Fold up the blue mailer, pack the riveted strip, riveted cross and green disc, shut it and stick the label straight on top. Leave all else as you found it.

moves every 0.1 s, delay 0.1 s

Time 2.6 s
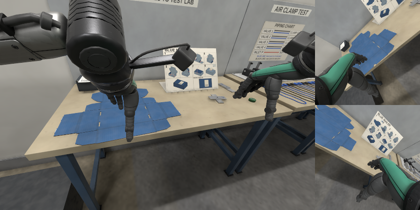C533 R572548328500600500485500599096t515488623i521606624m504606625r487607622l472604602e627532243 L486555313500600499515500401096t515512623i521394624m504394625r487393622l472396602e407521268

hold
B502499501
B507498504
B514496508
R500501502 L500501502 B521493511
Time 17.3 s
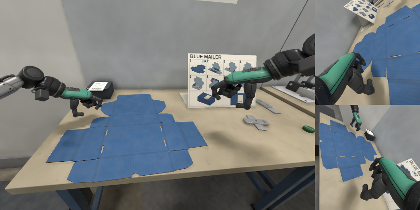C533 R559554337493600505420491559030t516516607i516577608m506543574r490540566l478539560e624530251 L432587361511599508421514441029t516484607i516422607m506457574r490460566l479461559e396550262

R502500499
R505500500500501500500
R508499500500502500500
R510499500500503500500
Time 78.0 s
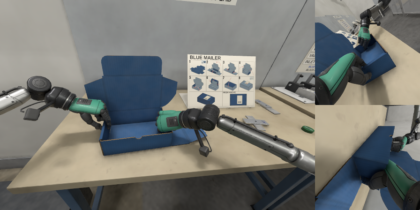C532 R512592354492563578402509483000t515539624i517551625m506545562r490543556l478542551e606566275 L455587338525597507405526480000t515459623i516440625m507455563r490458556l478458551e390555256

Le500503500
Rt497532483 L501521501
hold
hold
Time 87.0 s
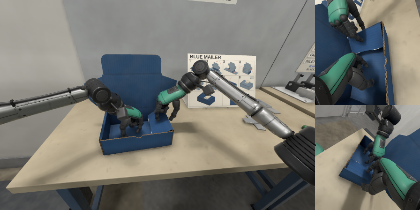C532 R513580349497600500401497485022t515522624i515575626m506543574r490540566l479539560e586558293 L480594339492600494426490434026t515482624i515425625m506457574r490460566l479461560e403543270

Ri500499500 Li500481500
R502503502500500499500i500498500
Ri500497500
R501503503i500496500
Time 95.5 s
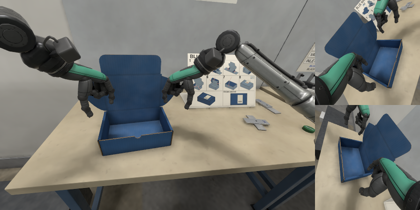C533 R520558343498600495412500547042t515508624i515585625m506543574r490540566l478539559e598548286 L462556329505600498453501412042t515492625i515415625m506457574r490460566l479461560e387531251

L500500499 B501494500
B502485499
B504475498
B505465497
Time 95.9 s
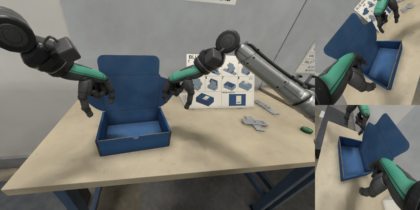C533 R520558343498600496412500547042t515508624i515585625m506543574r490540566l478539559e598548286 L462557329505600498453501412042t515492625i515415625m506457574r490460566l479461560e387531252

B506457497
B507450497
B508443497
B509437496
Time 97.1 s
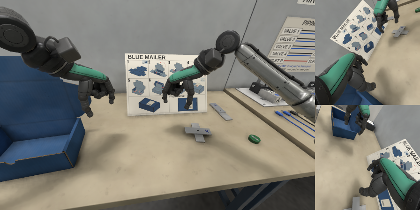C533 R520558343497600495412500547042t515508624i515585625m506543574r490540566l478539559e594548285 L462556329505600498453500412042t515492625i515415625m506457574r490460566l479461560e384531251

B509439496
B508446497
B507453497
B505461497
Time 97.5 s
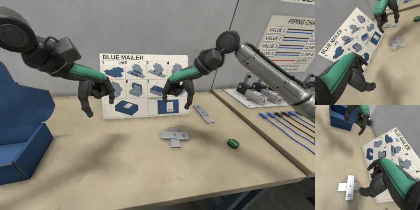C533 R520558343497600495412500547042t515508624i515585625m506543574r490540566l478539559e595548285 L461557329505600498453500412042t515492625i515415625m506457574r490460566l479461560e384531251

B504470498
B503480499
B502489500
hold
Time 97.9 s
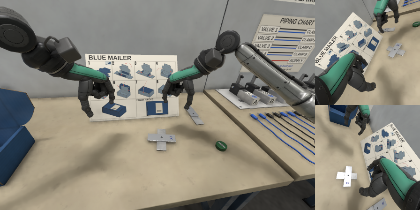C533 R520558343497600495412500547042t515508624i515585625m506543574r490540566l478539559e597548286 L461556329505600498453500412042t515492625i515415625m506457574r490460566l479461560e386531252

hold
hold
hold
R503501503501499500500 L505501501500501500500t500501500i500498500
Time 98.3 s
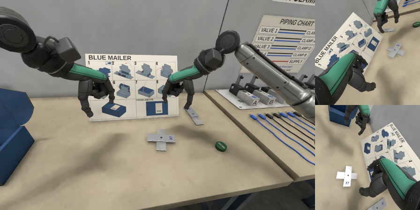C533 R520558343498600495412500547042t515508624i515585625m506543574r490540566l478539559e598548286 L462557329505600498453501412042t515492625i515415625m506457574r490460566l479461560e388531252

R516507516504492499500t500498500i500503500 L524508504500505501500t500507500i500493500
R531514531507485498500 L545516508501509501500t500511500i500488500
R541519541509480498500t500498500 L559522511501512502500
R542520543510479498500 L561523512501512502500e534502534
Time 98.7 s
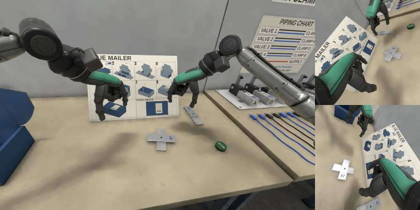C533 R528562351499600502406499534044t515506624i515588625m506543574r490540566l478539559e599549286 L473561331504600498446501416054t515500625i515405626m506457574r490460566l479461560e392531258

R541519542511479498500 L561523511501512501500e537502532
R540518542511480497500 L560521510502512501500e540504530
R541518542511480497500 L560521510502512501500e543507528
R539517539510480497500 L556520509501511501500e543508524
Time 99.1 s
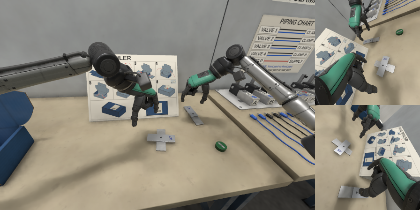C533 R545570369499599516400498506045t515506624i515588625m506543574r490540566l478539559e595550289 L498570335501600499432499427059t515503624i515402625m506457574r490460566l479461560e407533271

R526512525507487498500 L537514507501507500500
R510504510 L515505503501503500500
L500500500
R498497499501500499500
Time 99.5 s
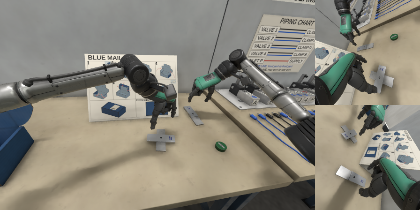C533 R553574378497597523400499491045t515506624i515588625m506543574r490540566l478539559e587547293 L510575337499600499426499433059t515503624i515402625m506457574r490460566l479461560e419535277

hold
hold
R501500500
R501498498 L500499499
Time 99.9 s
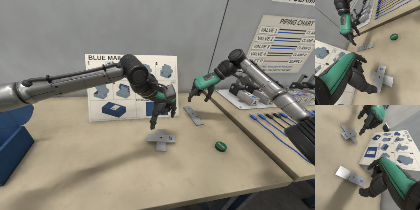C533 R553574378498597524400500491045t515506624i515588625m506543574r490540566l478539559e587547293 L510575337500600500426499433059t515503624i515402625m506457574r490460566l479461560e419535277

R500497497 L500498498
hold
hold
hold
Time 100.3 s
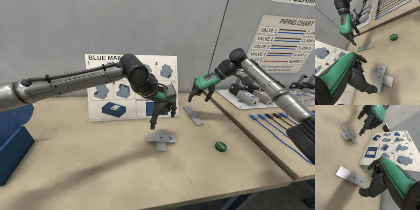C533 R553573377498597524400500491045t515506624i515588625m506543574r490540566l478539559e588548293 L510575337500600500426500433059t515503624i515402625m506457574r490460566l479461560e419535277

R496517501500495500500
R492534502500490500500
R492542502500489500500
R494536502500492500500
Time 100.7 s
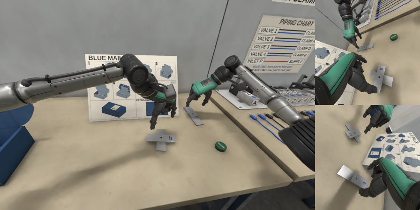C533 R551582378495597524402500483045t515506624i515588625m506543574r490540566l478539559e585550294 L510575337500600500426500433059t515503624i515402625m506457574r490460566l479461560e419535277

R497531501500496500500
R498526500
R500515499
R500505499
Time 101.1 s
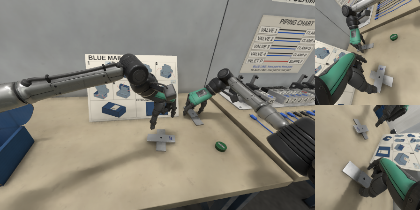C533 R550594378494597523403499478045t515506624i515588625m506543574r490540566l478539559e581554295 L510575337500600500426500433059t515503624i515402625m506457574r490460566l479461560e419535277

hold
hold
R500499500t500505500i500494500
R500498500
Rt500505500
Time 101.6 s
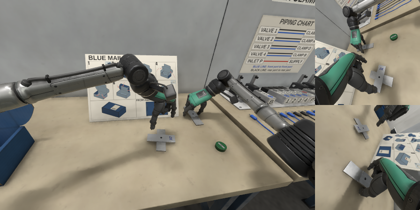C533 R550594378494597523403499478042t515508624i515586625m506543574r490540566l478539559e582555294 L510575337500600500426500433059t515503624i515402625m506457574r490460566l479461560e419535277

Rt500504500i500495500
Rt500504500i500495500
Ri500495500
Rt500504500i500495500
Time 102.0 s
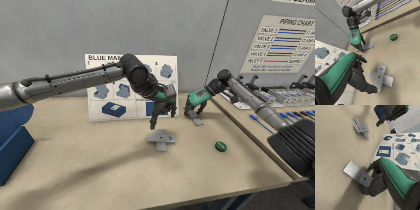C533 R550594378494597523403500478033t515513624i515579625m506543574r490540566l478539559e582554294 L510575337500600500426500433059t515503624i515402625m506457574r490460566l479461560e419535277

Rt500504500i500495500
Rt500504500i500495500
Rt500499500i500495500
Ri500495500
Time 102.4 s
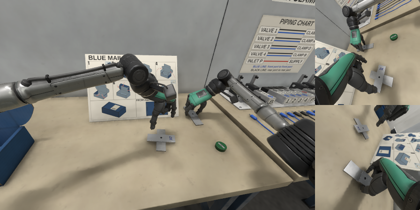C533 R550594378494597523403500478027t515516624i515573625m506543574r490540566l478539559e582554294 L510575337500600500426500433059t515503624i515402625m506457574r490460566l479461560e419535277

Ri500495500
Ri500495500
Ri500495500
Rt501504500i501497500
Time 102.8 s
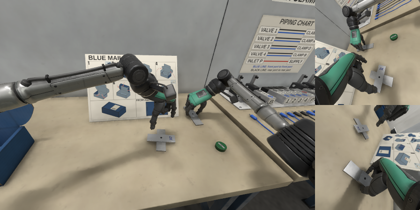C533 R550594378494597523403500478027t515514624i515568625m506543574r490540566l478539559e582554294 L510575337500600500426500433059t515503624i515402625m506457574r490460566l479461560e419535277

Rt501512499i501492498m500500498r500500498l501500499
Rt501520497i502485495m500500497r500500497l501500497
Rt502523496i503481493m500500497
Rm500500497r500500497
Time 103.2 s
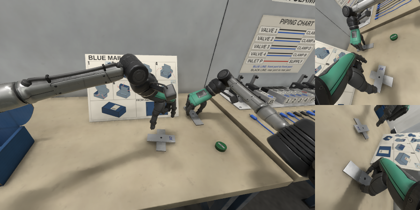C533 R550594378494597523403500478023t515517624i515566625m506543572r490540564l479539557e582554294 L510575337500600500426500433059t515503624i515402625m506457574r490460566l479461560e419535277

Rt502523495i503479493m500500497r500500497l501501498
Rm500500497l501501498
R499499499m500500497r500500497l500501498
hold
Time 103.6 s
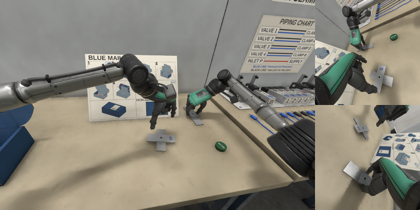C533 R550594378494597523403500478023t515517624i515566625m507544569r490540561l479540555e582554294 L510575337500600500426500433059t515503624i515402625m506457574r490460566l479461560e419535277

Rm500500497r500501497l500500498
hold
Rm500500497r500501498l500501498
hold
R500494500t501522495m500501498r500501498l500501498
R500484500
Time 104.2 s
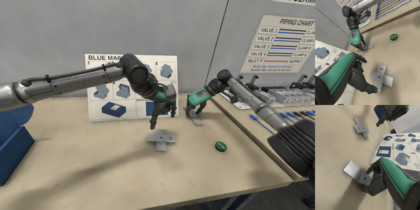C533 R550594378494597523403500478023t515517624i515566625m507544564r490541558l478541552e582555294 L510575337500600500426500433059t515503624i515402625m506457574r490460566l479461560e419535277

R500472500
R500461499m500501499r500502499
R501457496500503500500e507482500
R501459492500508500500
